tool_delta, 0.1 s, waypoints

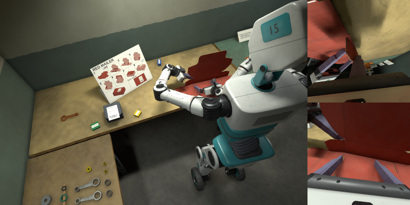R 319 1077 958, -25 53 81, 96 -1 29, 128. L 239 1036 998, 80 58 18, -19 -3 98, 0. Base. Camera 1895, -6 80 60, 100 7 0

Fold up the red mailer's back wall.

R482503508499493497500 L499498503502499500500 B500500500
